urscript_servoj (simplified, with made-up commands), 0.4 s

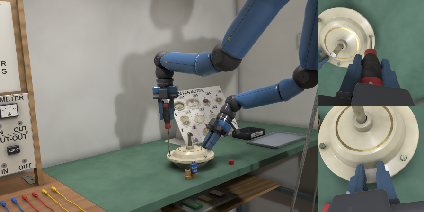R joints 4 2 74 43 -62 -80, 507 -111 64, 34 58 -74, 86 -51 0, 20. L joints -20 37 59 0 -96 128, 615 22 212, 0 0 -100, 95 32 0, 30. Torso joints 838. Base. Camera -80 1169 438, 53 -84 -14, -85 -53 -6
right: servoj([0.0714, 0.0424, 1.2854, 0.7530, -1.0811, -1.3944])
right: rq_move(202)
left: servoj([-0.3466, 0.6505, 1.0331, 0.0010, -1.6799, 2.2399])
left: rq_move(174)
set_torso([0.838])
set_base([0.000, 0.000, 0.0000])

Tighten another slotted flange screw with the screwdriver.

right: servoj([0.0678, 0.0483, 1.2691, 0.7524, -1.0718, -1.3973])
left: servoj([-0.3461, 0.6607, 0.9933, 0.0011, -1.6549, 2.2015])
left: rq_move(254)
